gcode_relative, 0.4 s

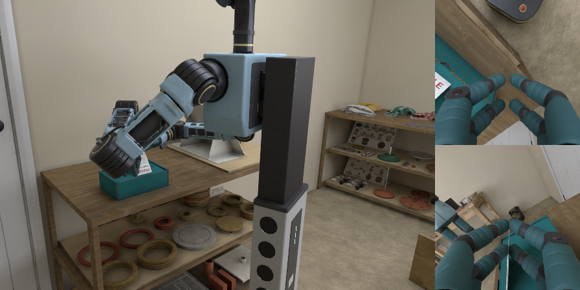R 515 -9 171, 20 97 -14, 79 -24 -56, 0, tips 19 -4 130, 19 9 130, -19 8 131, -19 -5 131. L 400 151 133, 0 -1 -100, -48 88 0, 4, tips 19 10 131, 19 -10 131, -19 -10 131, -19 10 131. Base. Camera -417 946 565, 48 -83 -28, -86 -51 2

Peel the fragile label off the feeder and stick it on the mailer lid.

T1 G91 G1 X17.3 Y-5.1 Z-24.7 A-1.2 B-3.8 C0.2 S0.2
T2 G91 G1 X34.8 Y-65.0 Z-6.8 A-15.5 B-12.5 C28.1 S4.3
